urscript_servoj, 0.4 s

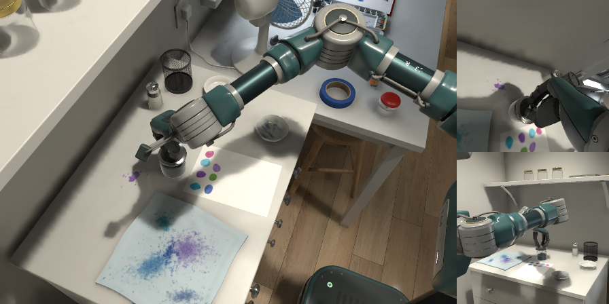R joints 97 17 -102 79 -119 83 -84, 664 -24 90, -1 0 -100, 86 -50 -1, 11, tips 16 33 123, 21 57 124, 4 62 125, -12 57 122, -28 58 109. Torso joints 659. Camera 373 377 816, 19 -52 -84, -92 -38 3
servoj([1.6870, 0.3029, -1.7853, 1.3764, -2.0728, 1.4526, -1.4735])
rq_move(226)
set_thumb([0.016, 0.033, 0.123])
set_index([0.021, 0.057, 0.124])
set_middle([0.004, 0.062, 0.125])
set_ring([-0.012, 0.057, 0.122])
set_little([-0.028, 0.058, 0.109])
set_torso([0.659])

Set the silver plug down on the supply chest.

servoj([1.7053, 0.3025, -1.7760, 1.3790, -2.0581, 1.4677, -1.4825])
rq_move(255)
set_thumb([0.016, 0.043, 0.120])
set_index([0.021, 0.053, 0.123])
set_middle([0.004, 0.055, 0.123])
set_ring([-0.012, 0.054, 0.122])
set_little([-0.028, 0.056, 0.109])
